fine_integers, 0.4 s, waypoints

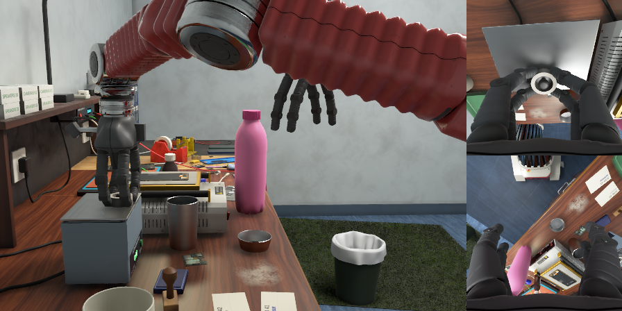R 466 70 267, -1 0 -100, 0 100 0, 126, tips 18 -74 147, 18 74 147, -18 74 147, -18 -74 147. L 659 375 138, 0 0 -100, 64 -76 0, 18, tips 19 17 146, 18 -18 146, -18 -19 146, -18 17 146. Camera -22 822 366, 66 -73 -19, -74 -67 1
46595,7011,26660,13,-31359,-19,12610,1842,-7384,14667,1842,7365,14673,-1842,7365,14673,-1842,-7366,14673,65891,37468,13778,-29496,-10780,14,1844,1906,1663,14610,1842,-1781,14599,-1842,-1947,14600,-1842,1692,14579

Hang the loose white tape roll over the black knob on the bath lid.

46599,7011,26660,12,-31360,-18,12610,1842,-7381,14669,1842,7362,14674,-1842,7362,14675,-1842,-7362,14675,65898,37466,13725,-29495,-10778,32,3575,1791,2647,14709,1842,-2629,14701,-1842,-2593,14709,-1842,2646,14690
